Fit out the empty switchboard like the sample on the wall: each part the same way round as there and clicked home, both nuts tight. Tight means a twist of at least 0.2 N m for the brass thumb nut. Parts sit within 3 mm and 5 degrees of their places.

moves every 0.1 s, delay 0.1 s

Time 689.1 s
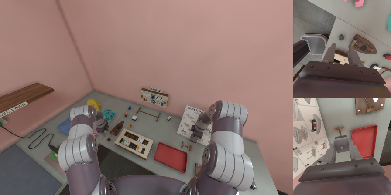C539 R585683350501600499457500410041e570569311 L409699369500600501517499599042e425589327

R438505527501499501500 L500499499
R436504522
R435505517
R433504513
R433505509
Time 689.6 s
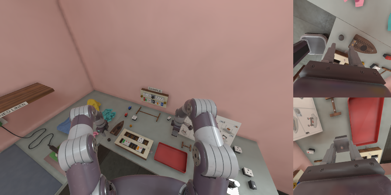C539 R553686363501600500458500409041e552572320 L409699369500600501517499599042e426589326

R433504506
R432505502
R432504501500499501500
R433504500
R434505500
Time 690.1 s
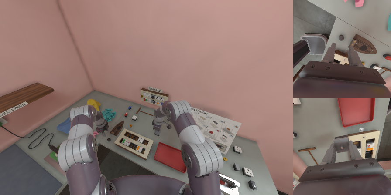C539 R517688366501600500458500409041e531577322 L409699369500600501517499599042e426589327

R433506500
R433507501
R435510501
R443518500
R455524499
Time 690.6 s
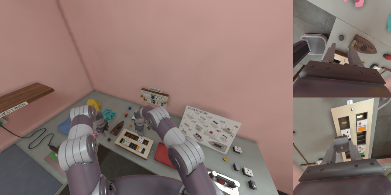C539 R483693367501600500459500409041e511588322 L409699369500600501517499599042e426589326

R475528499
R492527499
R500516499
R501505499
hold
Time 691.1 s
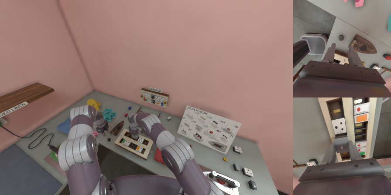C539 R474705367500600500459500409041e504603323 L409699369500600501517499599042e426589326

hold
hold
hold
R502498499
R503498499
hold
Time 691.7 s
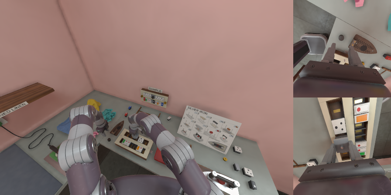C539 R474705367500600500459500409041e504603323 L409699369500600501517499599042e426589326

hold
hold
R501505499500500501500
R501512499
R502514499500500501500
R501511499
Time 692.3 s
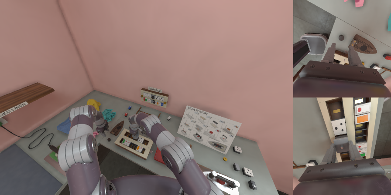C539 R474708367500600500459500409041e504605324 L409699369500600501517499599042e426589327

R501512498
R501511499
R501507499
hold
hold
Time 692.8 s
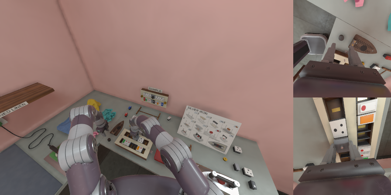C539 R474714367499600500459500409041e503610324 L409699369500600501517499599042e426589327

R501508498
R501514498
R501516498
R501516498
R501516498
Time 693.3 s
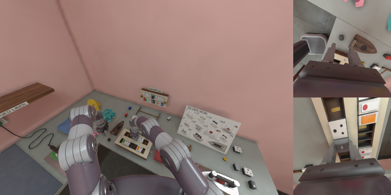C539 R474716368499600500459500409041e503612325 L409699370500600501517499599042e426589327

R501511498
R501505498
R501500498
R501499498
hold
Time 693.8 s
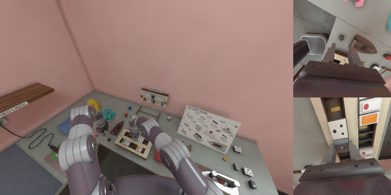C539 R474717367500600500459500409041e503613325 L409699370500600501517499599042e426589327

hold
hold
R501499498499500501510
R501499498499500501508
R501498499
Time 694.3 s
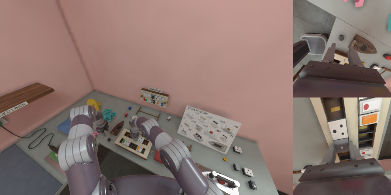C539 R474717367499600500459500409052e503613324 L409699369500600501517499599042e426588326

R501498500500500500500
R501496499 L501502499
R501482499 L501518499
R504467499 L501533499
R522464497 L501537499
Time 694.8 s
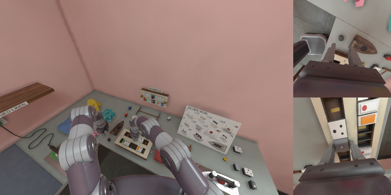C539 R474714367499600499459499409049e503610324 L409702369500600501517499599042e426591327

R543471493500499500508 L501531499
R558481491 L501518498
R565490490
R567495490499499499500 L501499499
R567497490
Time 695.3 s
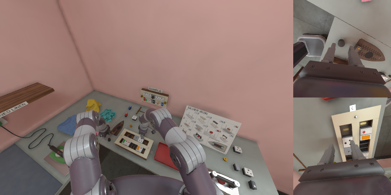C539 R496702364498600500460499409057e516590324 L409715369500600500517499599042e425602330

R567499490
R567499489500499499500
R567499489
R567499488
R568500487
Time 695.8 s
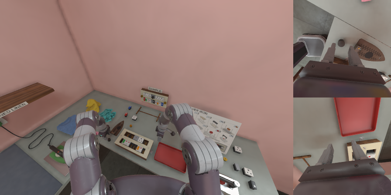C539 R531701359498600500461499408057e537583324 L409715369500600501517499599042e424602330

R567500486500499499500
R567500484
R566499484
R566499482500499498500
R566499480
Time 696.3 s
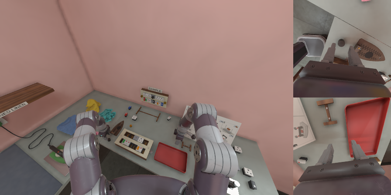C539 R565701352498600500462499408057e560581322 L409715369500600501517499599042e424602330

R565499479
R565499478
R564499477500499499500
R564499476
R562500474
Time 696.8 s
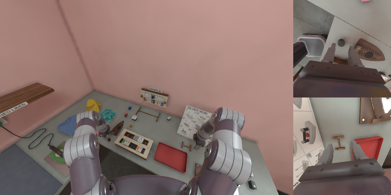C539 R598701342498600500463499407057e581582313 L409715369500600501517499599042e424602330

R562499473
R561499472
R561499472500499499500
R562500471
R562500471499499498500
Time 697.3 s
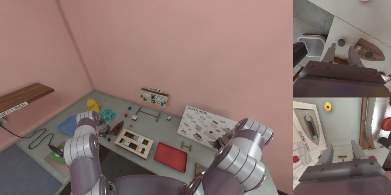C539 R631701328498600500464500407057e599587302 L409715369500600501517499599042e424602330

R560502471
R559504472500499499500
R554511474
R545519478
R526525487
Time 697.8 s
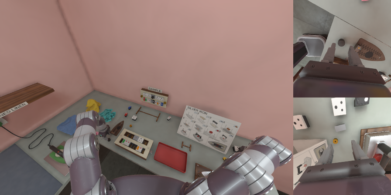C539 R662703314498600500466500406057e614602291 L408715369500600501517499599042e424602331

R509526495
R501516498
hold
hold
hold
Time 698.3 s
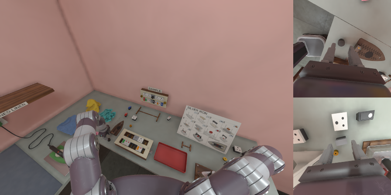C539 R669713311499600500466500406057e617615289 L408715369500600501517499599042e423602330

hold
hold
R498499500
hold
R498498500
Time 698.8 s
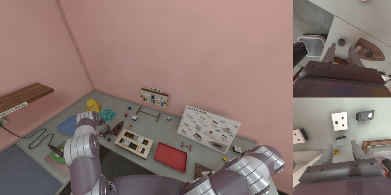C539 R668713311499600500466500406057e617615289 L408715369500600501517499599042e423602331

hold
hold
hold
R500507500500497499500 L500509498
R502514500500495499500 L500519497499500500500
R502516501 L500523498
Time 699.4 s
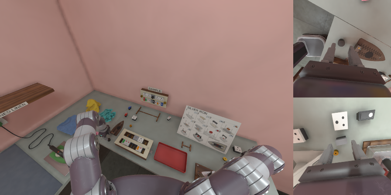C539 R668714312500600500467500406057e617616290 L408717369500600501517499599042e423603331

R501515500500498499500 L499520499
R500511500 L499515499
R499507499500500500460 L499511498500500500460
R499503499500500500460 L499506499500500500460
R499501499500500500460 L499502499501500500464
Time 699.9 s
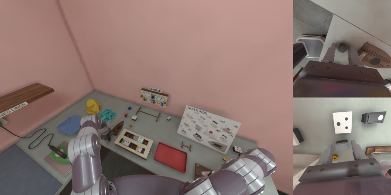C539 R669722312500600500471500404046e617624290 L409726369500600499517501599036e423612332

R499501499500500500490
R499501499500500500490 L499501499500500500500
R499501499500500500490
hold
hold
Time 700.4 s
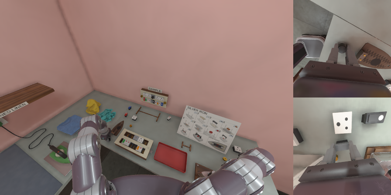C539 R669722312500600500471500404041e617625290 L409727369500600499517501599026e423612332

hold
R499484499 L500485499
R497467500 L501469499
R487458503500501500500 L510459499
R473461507 L521459498
R457471513500502500500 L538466499499499499500
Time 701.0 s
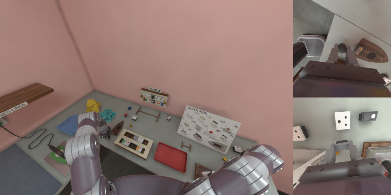C539 R667712313501600500470500404041e616612290 L410716369499600500517500599026e425602331

R445482518500502501500 L552474499
R439490520499502501500 L558481499
R438493520499502501500 L560484498
R438494519500503501500 L561486498500499498500
R437494518 L561487498
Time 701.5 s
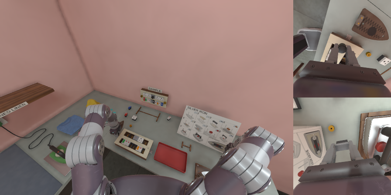C539 R640703322501600499467499406041e603590298 L437703368499600499516501599026e442588329

R437495519501502501500e471481520 L561489497e521495498
R438495519500502501500 L560493498499499499500
R438495519500503501500 L552503498
R437496520 L540514498
R437495520500502501500 L522522499
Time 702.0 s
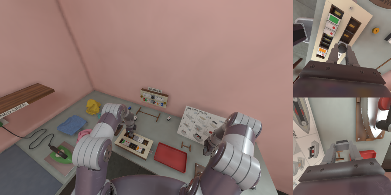C539 R608701332501600499463499407041e587582309 L467701368499600499514501599026e461587328

R438495519500502501500 L507524499
R447496516501502501500 L500515498
R458497511
R476497506
R492499501500501501500
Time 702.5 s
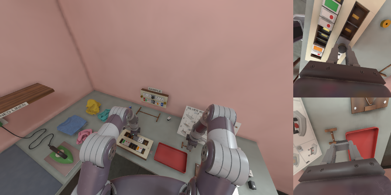C539 R580700341501600499460499408041e569578316 L474710367501600499514501599026e465594330

hold
hold
L499504501
L499508501
L499508500
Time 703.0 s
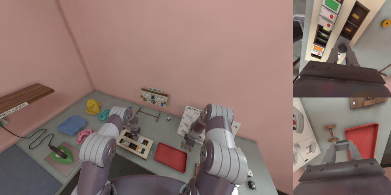C539 R578700342500600499459499409041e568578317 L473710367500600499514501599026e465595330

L500506500
L500505499
L500505499
hold
hold
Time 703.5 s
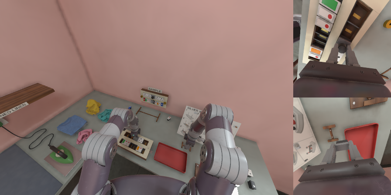C539 R578700342500600499459499409041e568578317 L473714368500600499514501599026e465598331

hold
L500504499
L500508499
R499499500 L500512499
L499516499500500500500
hold
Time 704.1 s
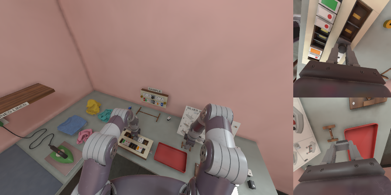C539 R578700343500600499459499409041e568578318 L473714369500600499514501599026e465599333

L500515499
hold
hold
L500507499
L500501499
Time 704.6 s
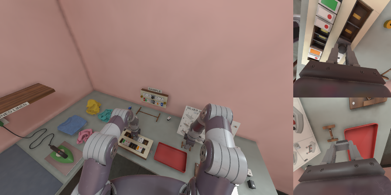C539 R578700343500600499459499409041e568578318 L473715369500600499515501599026e466599333

L500499500
L500497500
hold
hold
hold
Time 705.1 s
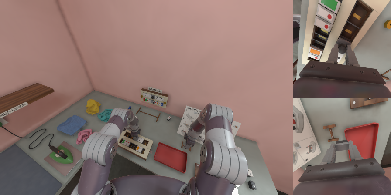C539 R578699342501600499459499409041e568578316 L473715367500600499514501599026e466598331

L500498500
L500499500500500500510
L500500500500500500509
hold
hold
R496499499 L499496498
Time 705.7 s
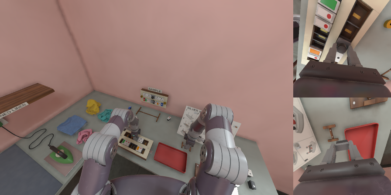C539 R578700342500600499459499409041e568578317 L473715368500600499515501599035e466599332

R480498502 L499481498
R462497505 L496466499
R447496507 L477464504500498500500
R437495508 L456471509500496500523
R434495508 L442483512500495500500
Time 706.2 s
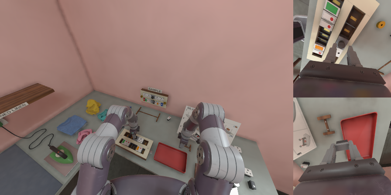C539 R564699344501600499459499409041e557577319 L469704369500600499513501599035e462589329

R433496507 L435492514500496500500
R433496507500500502500 L432498514500496500500
R435496506 L434500514500496501500
R436495505 L434501514500496501500
R435495504 L434501514501496501500
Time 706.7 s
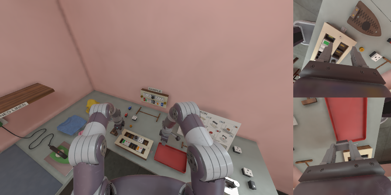C539 R530697349501600499459499409041e535577319 L438699376501600499506501600058e443589331

R434496504 L443501511501496501500
R434496503 L455500509501497501500
R435496501 L475500505
R435496500
R436498499 L500499499
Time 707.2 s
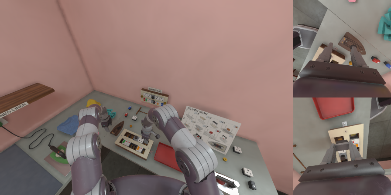C539 R496695351502600498459499409041e515580317 L412700382501600500500500600058e429597332

R438501499
R446510499
R458520499 L501499499
R477525499
R493525500
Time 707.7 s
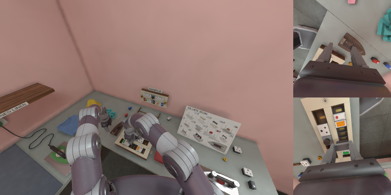C539 R466699351502600498459499409041e499593315 L412700383500600500500500600058e429597332

R500516500
hold
hold
hold
hold
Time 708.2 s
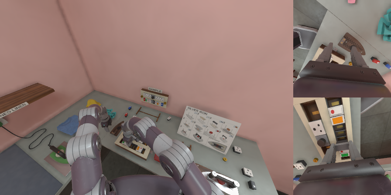C539 R464707351501600499459499409041e497599316 L412700382500600500500500600058e429597332

hold
R502499499 L502498499
L503498499
R502499499
hold
hold
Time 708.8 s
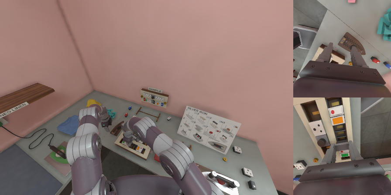C539 R465707351501600499459499409041e497599316 L412700382500600500500500600058e429597332

R501505499501500501500
R501510498
R502512498
R501512499501500500500
R501513499
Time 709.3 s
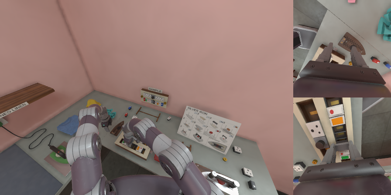C539 R465711351500600499459499409041e497602316 L412700382500600500500500600058e429597332

R501512499
R501507499
hold
hold
hold
R501508499
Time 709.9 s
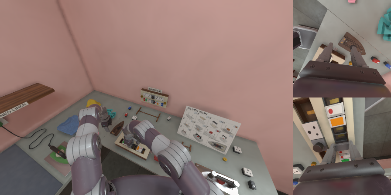C539 R465715351500600500459500409041e496606317 L412700383500600500500500600058e429597332

R501514499
R501516499
R501516498
R501517498
R501511499
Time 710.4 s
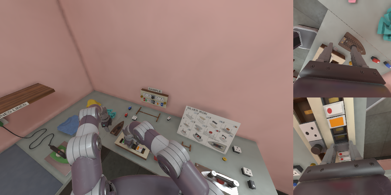C539 R464718352500600500459500409041e495609318 L412700383500600501500499600058e428597333

R501505498
R501500498
R501499498
hold
hold
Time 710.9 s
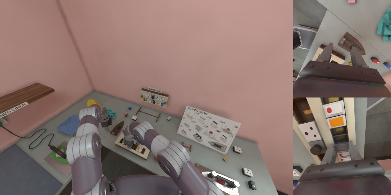C539 R465718351500600500459500409041e496608317 L412700383500600500500500600058e429597332

hold
R501499498500500501510
R501499498500500501508
hold
hold
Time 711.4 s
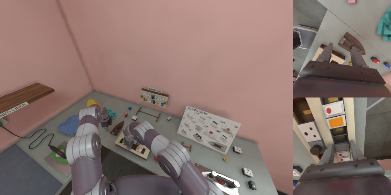C539 R465718351500600500459500409049e496608317 L412700382500600500500500600058e429597332

R501496500
R501482500
R503466497
R512460486
R521462475500499500508
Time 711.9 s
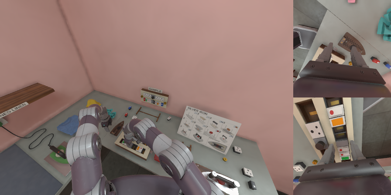C539 R466709350499600501459500409049e497602316 L412700382500600500500500600058e429597332

R526473470
R525485472499499499500
R516494483499499499500
hold
R501500498
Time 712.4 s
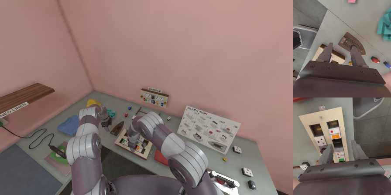C539 R476699339499600501460500408057e502584310 L412700383500600500500500600058e429597333

hold
hold
hold
hold
B501500500
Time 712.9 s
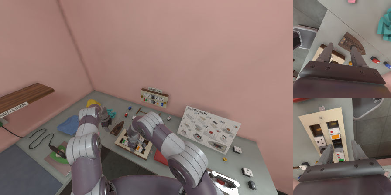C539 R476699338500600500460500408057e502584310 L412700383500600500500500600058e429597332

B509496500
B522489499
B535483498
B543480497
B542480498
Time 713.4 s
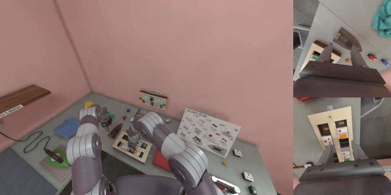C539 R477699340500600501460500408057e502584310 L413699384501600501500499600058e429597332

B534484498
B521490499
hold
hold
hold
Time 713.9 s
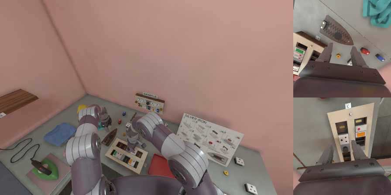C539 R475699337500600500460500408057e501583308 L412700381500600500500500600058e428596330

hold
hold
hold
hold
hold
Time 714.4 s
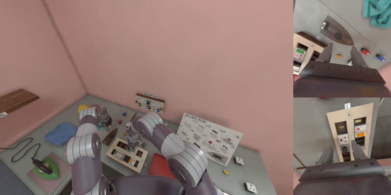C539 R476700338500600500460500408057e502584309 L412700382500600500500500600058e429597332

hold
hold
R521500504
R543500509
R558499512
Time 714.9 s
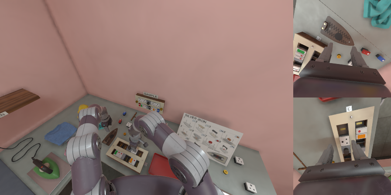C539 R482700340500600500460500408057e504583310 L413700383501600500500500600058e429597332

R564499513
R567500513
R567500513
R567500514
R568500513
